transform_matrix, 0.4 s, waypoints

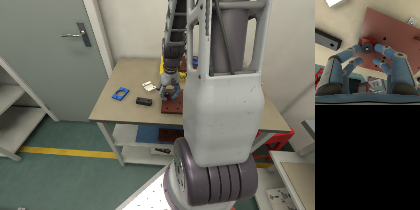R 650 -222 57, 1 0 -100, -39 -92 0, 31, tips 18 -23 147, 18 24 147, -18 21 146, -18 -21 146. Base. Camera 287 141 543, 53 -42 -74, -63 -78 0
matrix: 0.921 -0.391 0.008 0.650 -0.391 -0.921 -0.001 -0.222 0.008 -0.002 -1.000 0.057; gripper: 0.031; thumb: 0.018 -0.023 0.147; index: 0.018 0.024 0.147; middle: -0.018 0.021 0.146; ring: -0.018 -0.021 0.146
base: 0.000 0.000 0.000

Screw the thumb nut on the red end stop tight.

matrix: 0.821 0.570 0.005 0.652 0.570 -0.821 0.000 -0.239 0.004 0.003 -1.000 0.057; gripper: 0.029; index: 0.018 0.023 0.147; middle: -0.018 0.022 0.147; ring: -0.018 -0.022 0.146
